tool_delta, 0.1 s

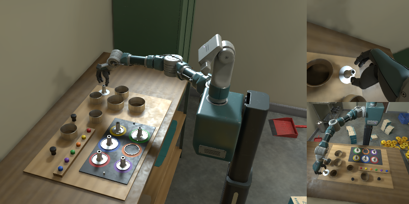R -247 1054 1676, 1 100 0, -69 1 72, 38, tips 15 20 124, 24 73 125, 6 73 126, -10 41 66, -22 40 59. Base. Camera 1135, 2 58 82, 100 -4 0

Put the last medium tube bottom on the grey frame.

R500499514500500500490t500505500i499494500m500495500r500500500l500500500
